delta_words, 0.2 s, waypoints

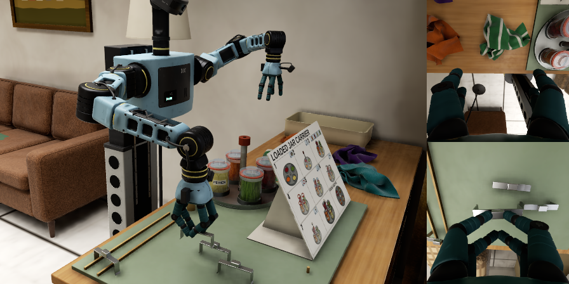R -33 494 833, 0 100 -1, 90 0 -43, 16, tips 19 -16 130, 19 16 130, -19 6 127, -19 -5 127. L 245 302 1585, 0 100 0, -52 0 -86, 112, tips 19 66 131, 19 -66 131, -19 -66 131, -19 66 131. Base. Camera 611, 1 31 95, 100 -3 0

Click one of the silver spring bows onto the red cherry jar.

R right 30 up 30 away 60 tipaway 1 ccw 11 close 15t500516493i500476489m500488493r500512493 L near 1 tipaway 0 B500500500
